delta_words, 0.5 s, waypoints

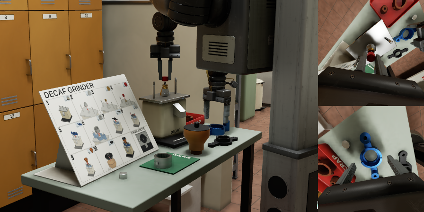R 234 446 1839, 0 100 0, 66 0 -75, 92. L 24 265 1755, 0 100 0, 100 0 -1, 24. Base. Camera 510, 0 21 98, 100 0 0

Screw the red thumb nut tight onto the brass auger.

R right 0 ccw 1 L down 10 close 10 B500500500
